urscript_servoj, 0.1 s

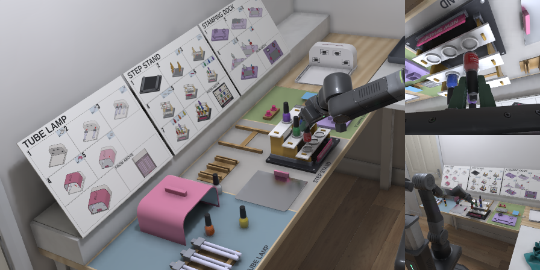R joints 0 7 113 -37 31 57, 489 -121 133, 54 -31 -79, 50 86 0, 17. Torso joints 283. Base. Camera -8 1401 1063, 43 -75 -50, -89 -43 -12
servoj([-0.0016, 0.1192, 1.9685, -0.6411, 0.5489, 0.9954])
rq_move(216)
set_torso([0.283])
set_base([0.000, 0.000, 0.0000])

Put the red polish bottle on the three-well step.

servoj([0.0058, 0.1440, 2.0057, -0.7031, 0.4947, 1.0629])
rq_move(255)
